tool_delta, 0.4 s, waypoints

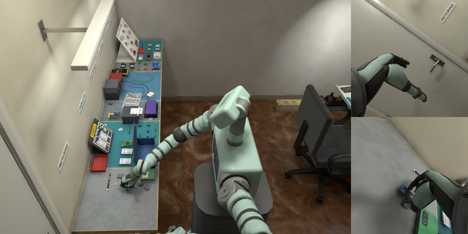R -278 1432 1000, 0 100 0, -100 0 6, 7, tips 15 25 90, 15 51 92, 6 37 55. L -167 1055 477, -56 82 -6, 82 55 -17, 81, tips 13 10 103, 18 -89 104, 3 -89 105. Base. Camera 1450, 0 66 75, 100 0 0

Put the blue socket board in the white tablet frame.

R500500488500500500493t500505498i501495498m500500499 L501501500500500500500 B500501500
